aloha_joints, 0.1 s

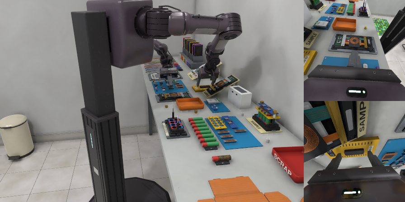R joints 86 27 -117 79 -31 4 89, 599 -43 887, 27 42 -87, -83 55 1, 83. L joints 83 35 -123 80 -32 56 -157, 413 70 900, -48 -71 -52, -83 56 0, 0. Torso joints 801. Base. Camera -562 -950 1391, 58 72 -39, 77 -64 -3
[1.442, 0.617, -2.151, 1.399, -0.566, 0.977, -2.740, 0.00, 1.503, 0.468, -2.047, 1.373, -0.538, 0.064, 1.545, 0.75, 0.801, 0.000, 0.000, 0.000]

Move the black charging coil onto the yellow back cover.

[1.442, 0.617, -2.151, 1.400, -0.565, 0.977, -2.740, 0.00, 1.546, 0.493, -2.048, 1.433, -0.571, 0.056, 1.526, 0.75, 0.801, 0.000, 0.000, 0.000]
